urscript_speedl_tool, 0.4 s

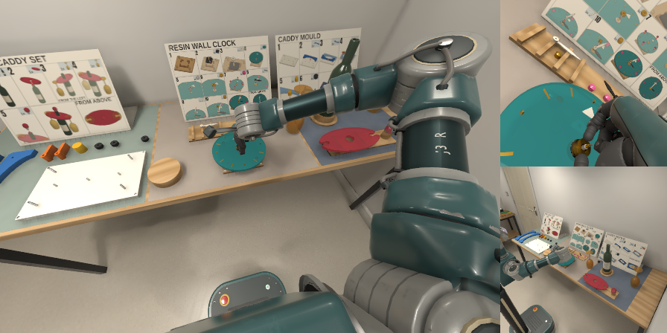R -38 452 428, 1 100 0, -24 0 97, 8, tips 17 31 106, 18 63 107, 6 44 74, -10 40 65, -21 39 59. Base. Head -14 53. Camera 493, 0 80 60, 100 0 0

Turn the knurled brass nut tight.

speedl(in_tool([0.003, -0.006, -0.002, 0.01, 0.01, 2.08]), a=5)
rq_move(255)
set_thumb([0.002, 0.033, -0.017])
set_index([0.004, -0.027, -0.015])
set_middle([0.001, 0.000, -0.006])
set_ring([0.000, 0.000, -0.009])
set_little([-0.001, 0.000, -0.008])
set_base([0.000, 0.000, 0.000])
set_head([0.00, 0.00])
